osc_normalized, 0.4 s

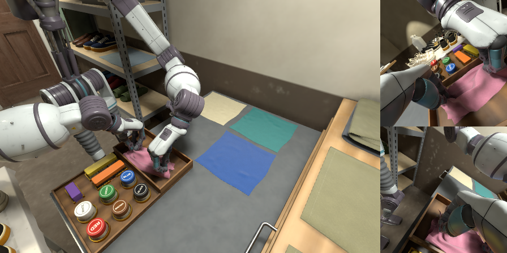R 319 -69 56, -3 -8 -100, 21 97 -9, 0, tips 21 50 154, 30 63 155, 6 60 154. L 490 -90 56, 1 -8 -100, 20 98 -8, 0, tips 19 -56 152, 31 -66 155, 6 -63 154. Base. Camera 804 -412 606, -39 66 -64, 87 50 -2

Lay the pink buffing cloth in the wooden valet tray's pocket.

[0.036, 0.045, 0.181, 0.073, 0.028, 0.000, 1.00, 0.000, 0.000, 0.000, 0.000, 0.000, 0.000, 0.000, 0.000, 0.000, 0.006, 0.032, 0.184, 0.053, -0.060, 0.001, 1.00, 0.000, 0.000, 0.000, 0.000, 0.000, 0.000, 0.000, 0.000, 0.000, 0.000, 0.000, 0.000]
